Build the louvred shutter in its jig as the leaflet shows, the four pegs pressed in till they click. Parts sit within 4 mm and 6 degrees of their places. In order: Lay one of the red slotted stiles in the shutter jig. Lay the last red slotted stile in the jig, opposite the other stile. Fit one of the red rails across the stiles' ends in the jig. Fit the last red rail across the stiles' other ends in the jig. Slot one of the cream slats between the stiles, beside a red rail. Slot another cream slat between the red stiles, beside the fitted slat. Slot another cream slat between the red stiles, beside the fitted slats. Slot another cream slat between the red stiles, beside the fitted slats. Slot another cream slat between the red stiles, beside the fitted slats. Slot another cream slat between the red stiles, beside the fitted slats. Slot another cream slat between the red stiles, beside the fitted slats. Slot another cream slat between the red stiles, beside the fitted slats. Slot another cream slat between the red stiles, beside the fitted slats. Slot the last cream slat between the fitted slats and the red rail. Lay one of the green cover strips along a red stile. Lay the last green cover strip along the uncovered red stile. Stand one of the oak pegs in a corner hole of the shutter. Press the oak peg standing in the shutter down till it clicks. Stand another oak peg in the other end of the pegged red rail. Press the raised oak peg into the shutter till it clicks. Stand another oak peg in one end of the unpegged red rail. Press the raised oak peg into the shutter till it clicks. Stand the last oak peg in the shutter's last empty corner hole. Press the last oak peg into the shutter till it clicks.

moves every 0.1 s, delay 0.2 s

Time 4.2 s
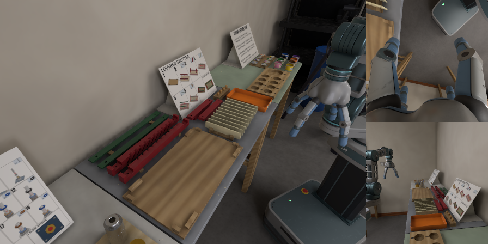C536 R603604386500600500546500411160t500407658i593500658m500593658r407500658e660552432

B561501517
B564501517
B565501517
B565501518
B563501517
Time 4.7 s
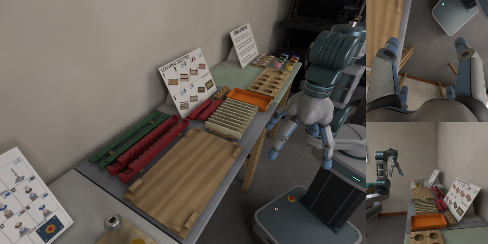C536 R577605363500600500551500414160t500407658i593500658m500593658r407500658e632552414

B558501516
B552501514
B546501512
B537500509
B527500506
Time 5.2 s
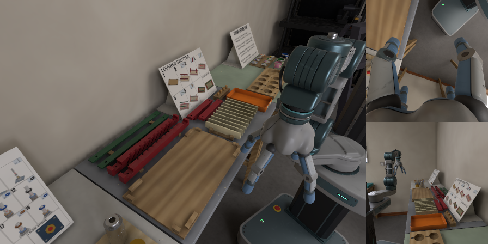C536 R554605338500600500556500417160t500407658i593500658m500593658r407500658e605552392

B517500505
B507500503
B502500496
B502500488
B504500479
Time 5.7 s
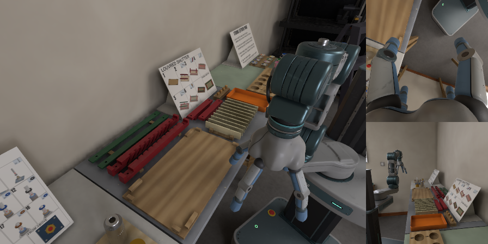C536 R547605330500600500558500418160t500407658i593500658m500593658r407500658e595552383

R498501500 B505500471
B507500463
R500500501 B509500456
B510500449
B511499442
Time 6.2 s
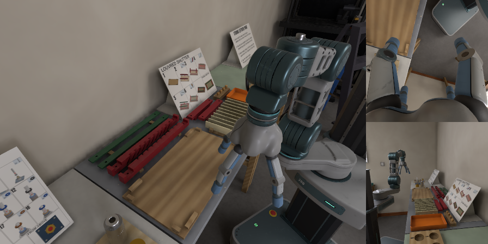C536 R538604340500600500549500413160t500407658i593500658m500593658r407500658e591552387

R500499501 B513499436
R499500501 B514499432
B514499428
B515499424
B516499422
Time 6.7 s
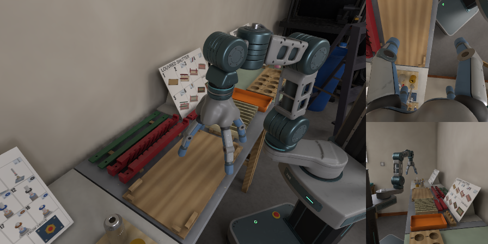C536 R520605367500600500527500404160t500407658i593500658m500593658r407500658e584552398

B516499420
B516499418
R501499501 B516499418
B516499419
B516499421
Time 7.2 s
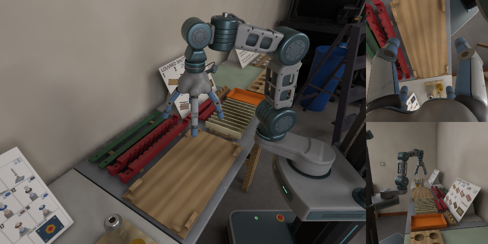C536 R508605405500600500497500400160t500407658i593500658m500593658r407500658e578552416

B516499424
B515499428
B513499432
B512499437
R500500499 B512499443
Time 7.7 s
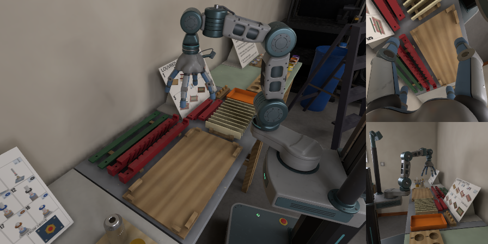C536 R508605443500600500468500405160t500407658i593500658m500593658r407500658e579552434

B511499450
B509499457
B507499465
B505499473
R500500499 B504499481
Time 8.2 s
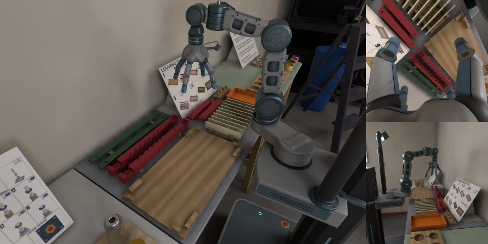C536 R514605469500600500450500413160t500407658i593500658m500593658r407500658e582552446

B503500488
R499500499
hold
hold
hold
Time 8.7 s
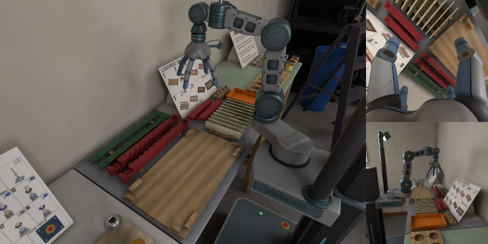C536 R517605475500600500445500416160t500407658i593500658m500593658r407500658e583552450

R498502498500501500500t500502500i498500500m500498500r502500500
R496505495500502500500t500512500i488500500m500488500r512500500
R489512488500506500500
R482520481500510500500t500511499i489500499m500489499r511500499
R476527474500513500500t500511499i490500499m500490499r510500499
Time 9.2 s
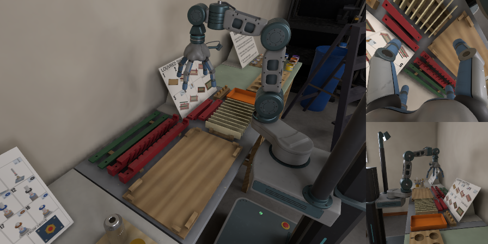C536 R515606473500600500443500418153t500414658i586500658m500586658r414500658e583552449

R473531470500515500500t500512500i489500500m500489500r511500500
R472533468500516501500t500513500i488500500m500488500r512500500
R471533467500516501500t500513500i488500500m500488500r512500500
R471533468500516500500t500512500i488500500m500488500r512500500
R470533469500516500500t500512500i488500500m500488500r512500500
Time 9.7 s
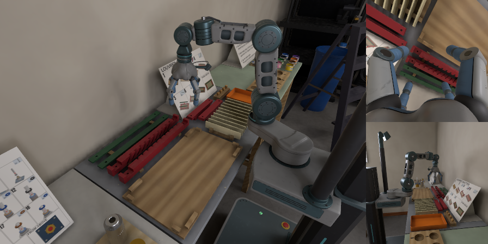C536 R501622459500600500424500435117t500433657i570500658m500570658r430500658e573553446

R471534468500516501500t500512500i488500500m500488500r512500500
R471533467500516501500t500512500i488500500m500488500r512500500
R471533468500516501500t500506500i488500500m500488500r512500500
R472532470499516501500t500505500i490500500m500490500r510500500
R476530473499514501500t500504500i495500500m500495500r505500500
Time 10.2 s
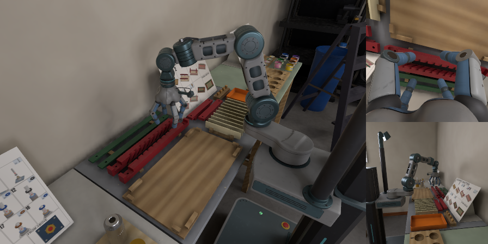C536 R485640442501600501408501461081t500452657i552500658m500552658r448500658e556556440

R480527478500511501500i496500499m500496499r504500499
R486524486500507501500t500510497i485500496m500485496r515500496
R492520493500504501500t500504499i494500499m500493499r506500499
R498513498t500498501i502500501m500502501r498500501
R500507499
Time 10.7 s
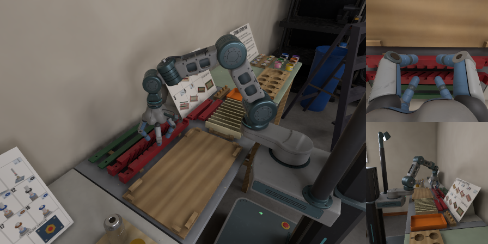C536 R474655431501600500402501481058t500461656i538500656m500538656r462500656e541562434

R500503500
hold
hold
hold
R500503499
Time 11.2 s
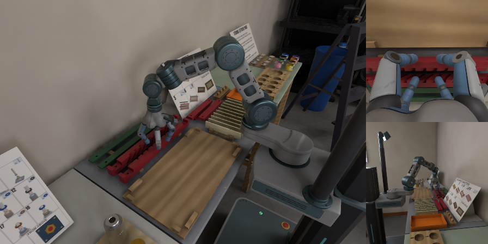C536 R473658431500600500402500482067t500457658i543500658m500543658r457500658e539563433

R501507498
R501512498
R500516499
R500514500
R500508500
R500503500
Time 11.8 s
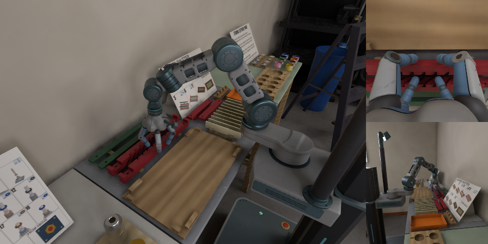C536 R474663430501600500402501482068t500457658i543500658m500543658r457500658e537565433

hold
hold
Rt500507500i494500500m500494500r506500500
Rt500513500i488500500m500488500r512500500
Rt500513500i488500500m500488500r512500500
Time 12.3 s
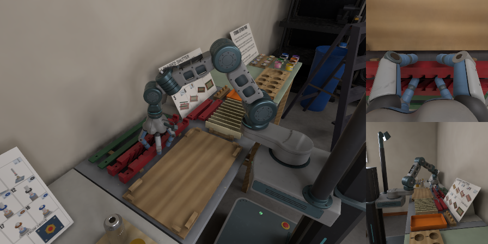C536 R473665430500600500402500482067t500457658i543500658m500543658r457500658e537565433

Rt500503499i495500499m500495499r505500499
Rt500508496i486500494m500485494r515500494
Rt500517492i475500488m500474488r526500488
Rt500523489i467500482m500466482r534500482
R500497500t500522489i467500482r533500482
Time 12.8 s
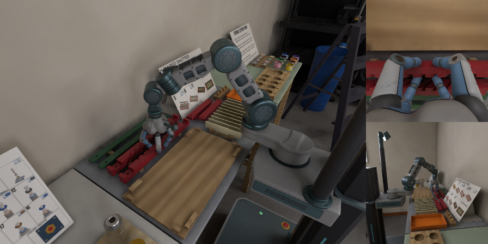C536 R473665430500600500402500482043t500469656i531500656m500531656r468500656e537565433

R501492500m500468482
R502484499
R506478497
R513478491
R521483484
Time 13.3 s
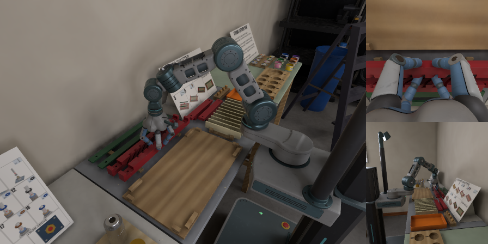C536 R474661430500600500402500482041t500471656i530500656m500530656r470500656e538564433

R529491478
R536497473
R540500470
R541501469
R541501469
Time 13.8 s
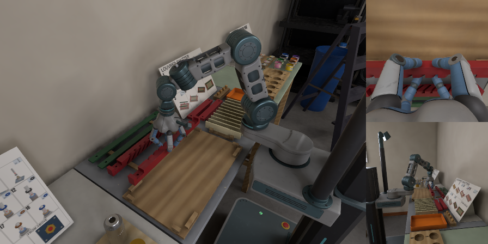C536 R488655419500600500402500482041t500471656i530500656m500530656r470500656e550557430

R541501470
R541501470
R541501469
R540501470
R538501471
